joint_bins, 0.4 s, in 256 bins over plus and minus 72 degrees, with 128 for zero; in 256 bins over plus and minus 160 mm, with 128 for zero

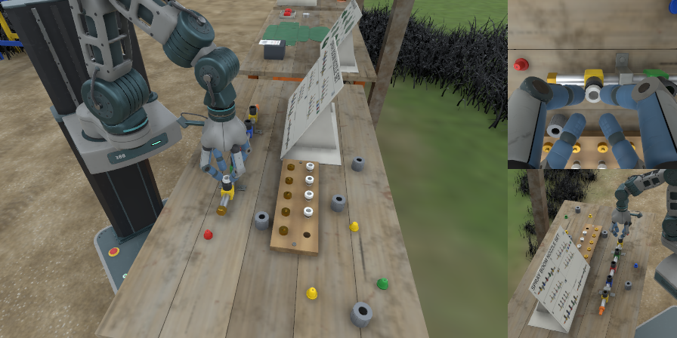R joints -8 -25 2 131 0 47 -55, 459 173 110, 0 0 -100, 5 100 0, 31, tips 0 -25 157, 25 0 157, 0 25 157, -25 0 157. Torso joints 586. Base. Camera 943 -108 588, -61 46 -65, 61 79 -2

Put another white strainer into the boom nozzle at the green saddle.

124 134 153 93 128 138 126 49 128 128 128 128 128 128 128 128 128 128 128 128 128 128 128 128
